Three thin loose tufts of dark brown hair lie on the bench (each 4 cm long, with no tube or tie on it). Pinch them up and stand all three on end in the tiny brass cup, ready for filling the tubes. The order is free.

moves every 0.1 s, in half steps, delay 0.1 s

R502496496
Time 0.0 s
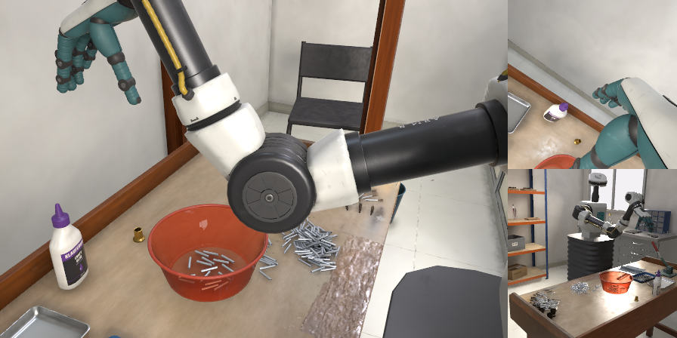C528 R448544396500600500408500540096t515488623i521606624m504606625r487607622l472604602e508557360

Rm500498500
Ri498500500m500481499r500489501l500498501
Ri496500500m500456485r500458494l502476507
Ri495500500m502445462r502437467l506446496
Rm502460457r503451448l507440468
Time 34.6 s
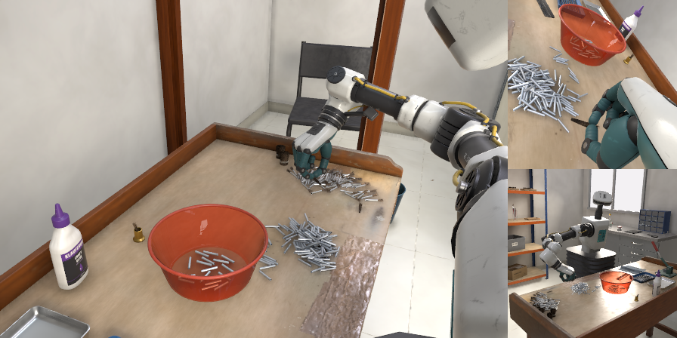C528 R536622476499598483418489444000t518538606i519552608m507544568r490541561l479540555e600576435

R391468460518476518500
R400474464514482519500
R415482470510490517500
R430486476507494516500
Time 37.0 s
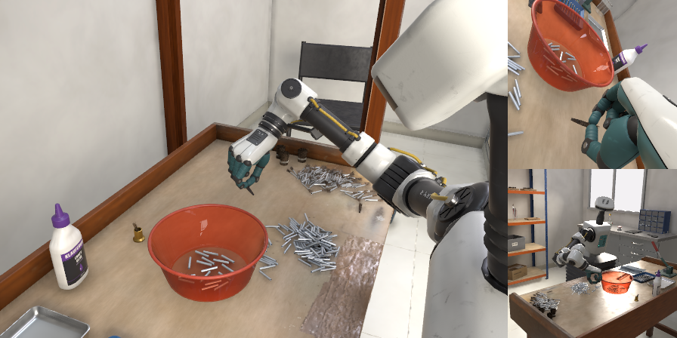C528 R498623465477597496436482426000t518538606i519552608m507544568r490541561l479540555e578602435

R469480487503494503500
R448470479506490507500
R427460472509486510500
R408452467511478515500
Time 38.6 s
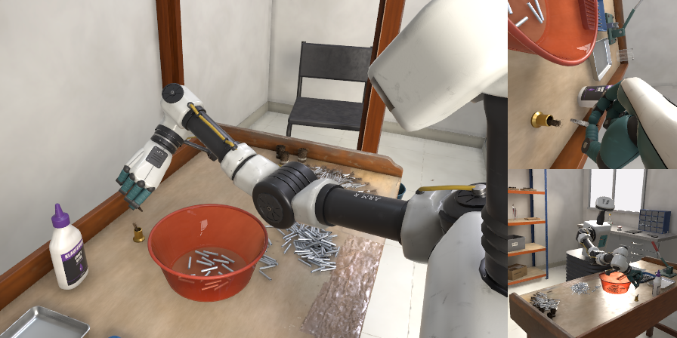C528 R438623445441581498498495400000t518538606i520552608m507544568r490541560l479540555e519596415

R498500495m500501500
Rm500500501l500500501
Rr500500501
hold
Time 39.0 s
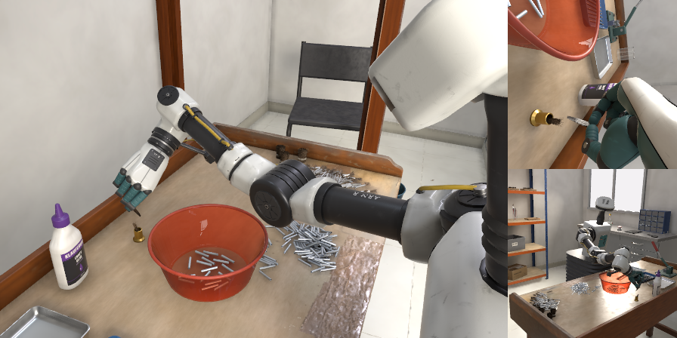C528 R437624444441581498497496400000t517538606i519552608m507544568r490542560l478540555e517594414

hold
hold
hold
R506496496
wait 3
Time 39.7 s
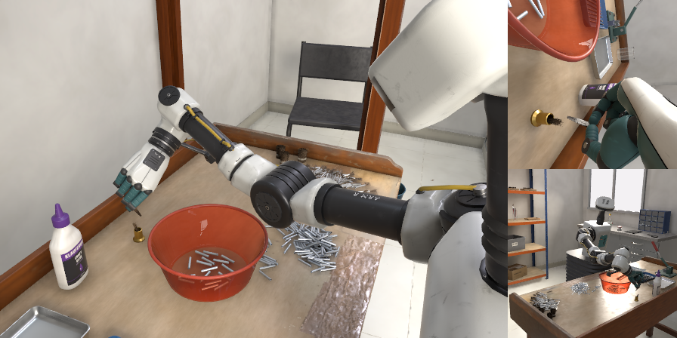C528 R437624444441581498497496400000t517538606i519552608m507544568r490542561l478540555e518595414

R506498496500498504500
R509502495501496509500
R512508496500494517500
R515510495499492523500
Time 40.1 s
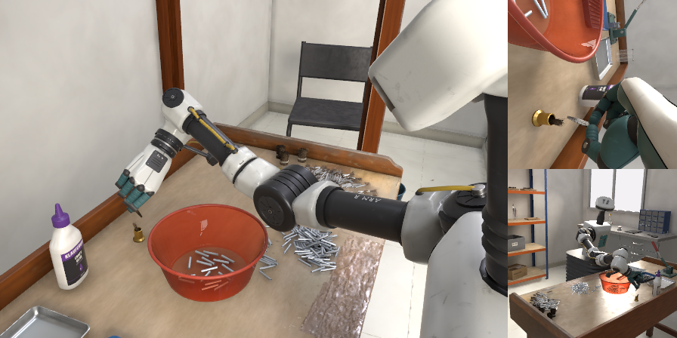C528 R438624444438578497499496400000t517538606i519552608m507544568r490542561l478540555e519597414

R517512496498490525500
R514510497498490525500
R510510497498490527500
R508512497498490527500
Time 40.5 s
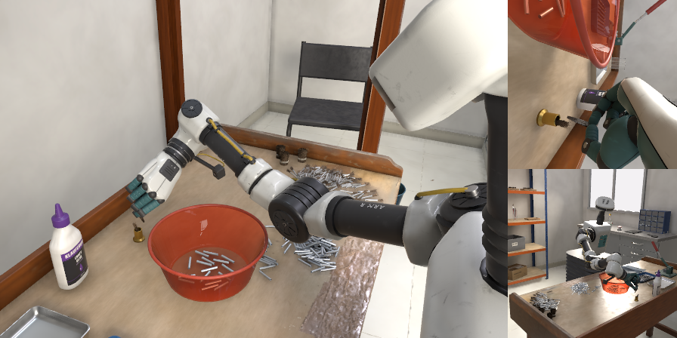C528 R440627444425566492507495400000t517538606i519552608m507544568r490542561l478540555e526605417

R506512496498490527500
R504508495498492525500
R500506496498492521500
R500502496500494517500
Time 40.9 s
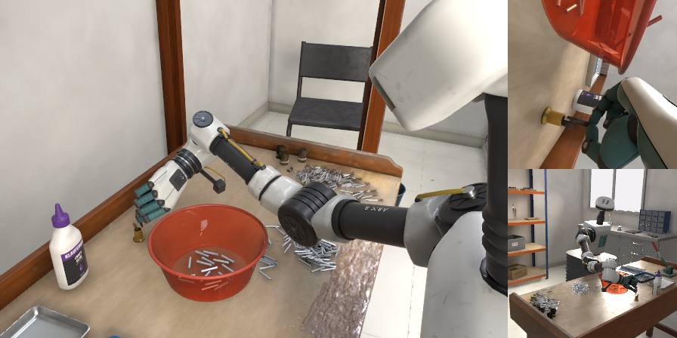C528 R440629444415550486514496401000t517538606i519552608m507544568r490542561l478540555e531608418

R498502495
R500502496
R500502496
R502504496
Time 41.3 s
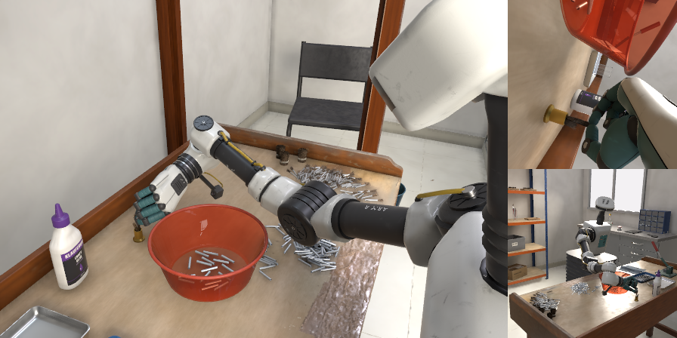C528 R439630444412545484516496401000t517538606i519552608m507544568r490542561l478540555e530608419

R502504496
R502504496
R504504495
R504504495
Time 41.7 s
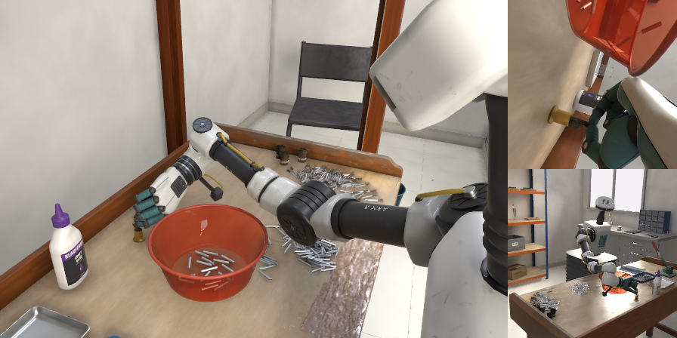C528 R439632444412546484516496401000t517538606i519552608m507544568r490542561l478540555e530608418

R504506495
R502504496
R503504497
R504504495
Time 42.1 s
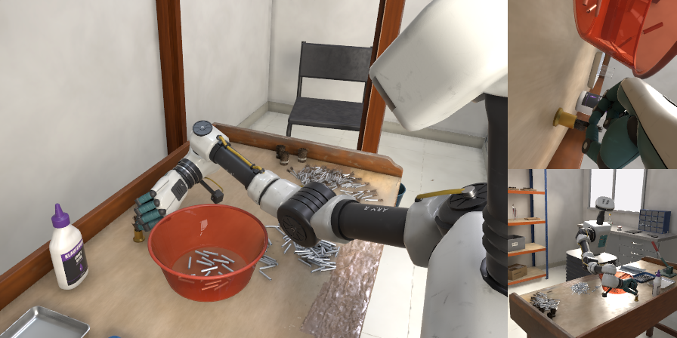C528 R439634444413546484516496401000t517538606i519552608m507544568r490542561l478540555e530608418

R504504495
R502502496501500498500
R500500496500500494500
R498500495502500490500
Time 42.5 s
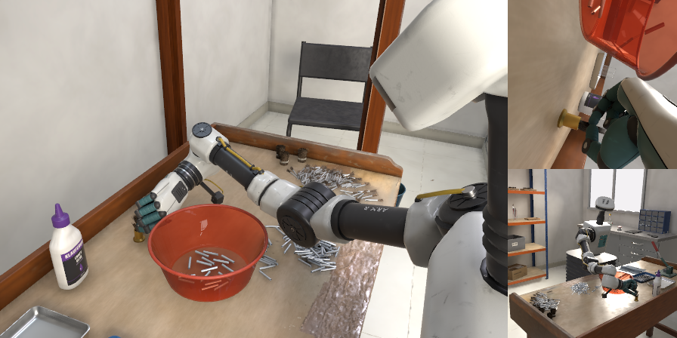C528 R439635444413547484516496401000t517538606i519552608m507544568r490542561l478540555e530608418

R498498495503500488500
R500498496503500488500
R502496496501500492500
R502496496
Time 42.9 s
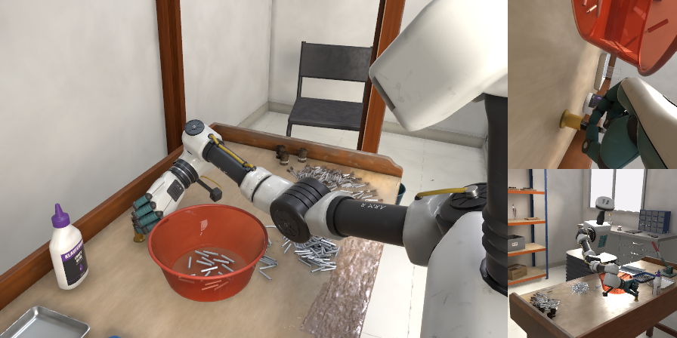C528 R439636444417554484516496401000t517538606i519552608m507544568r490542561l478540555e527605417

R502496494501500498500
R502496494
hold
hold
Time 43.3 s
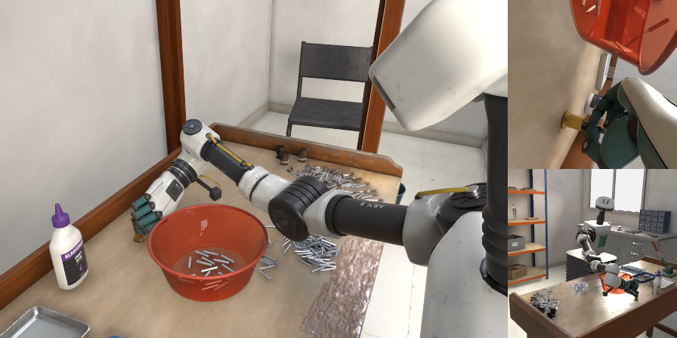C528 R438637443418555484516496401000t517538606i519552608m507544568r490542561l478540555e526604417

hold
hold
Rt500501500i500499500
Rt499500500i500499500
Rt500498500i500502500
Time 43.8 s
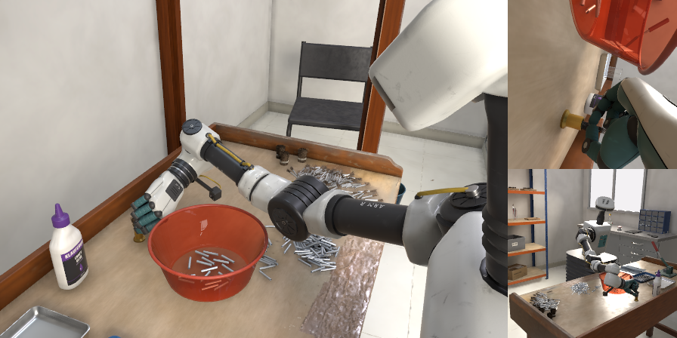C528 R438636443418555484516496401000t517538606i519552608m507544568r490542561l478540555e526604417

Rt500495500i499505499
Rt501492500i499511500m500500502r500500501l500500501
Rt500495501i499509500m500499503r500499503l501499502
Rm500500505r500498503l501499503
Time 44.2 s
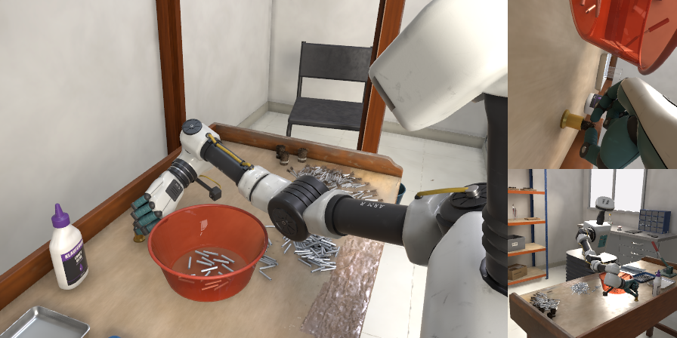C528 R438637443418555484516496401005t517532606i518560608m507543569r490542561l478540556e526604417

Rr500499503l501499503
Rr500500502l500500502
Rm499500501r500500502
Rl500500501
Rm500500501
hold
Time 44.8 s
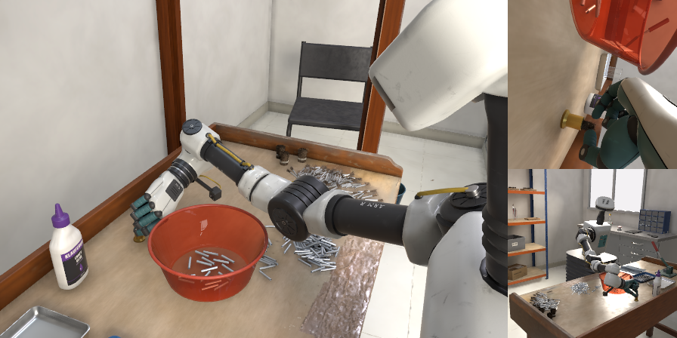C528 R438637443418555484516496401007t517531607i518563608m506543574r490540566l479539559e526604417

R504488495
R506478496
R510466497497506497500
R515452500491516490500
R524444504483526482500
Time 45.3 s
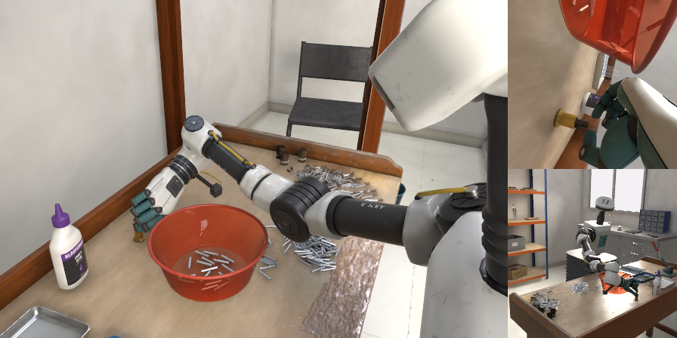C528 R439633444418555485515495401007t517531607i518563608m506543574r490540566l479539560e527606418

R535438505477532478500
R548436509476536475500
R559436513476538475500
R576440520475536477500
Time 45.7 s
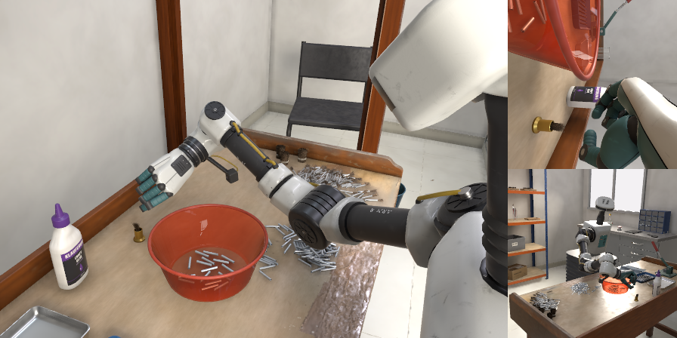C528 R446622446425566494491481402007t517531607i518563608m506543574r490540566l479539560e538612421

R590444524477532478500
R597450527482526482500
R600456526486520486500
R594466523489514491500
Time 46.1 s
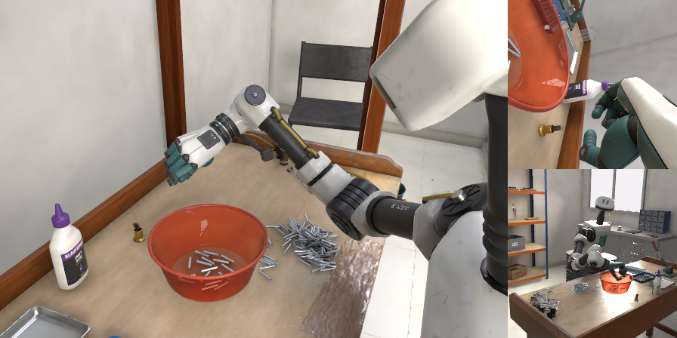C528 R464611451436577499465470411007t517531607i518563608m506543574r490540566l479539560e558611430

R582472521493508495500
R564480518497504497500
R545486512
R528492505
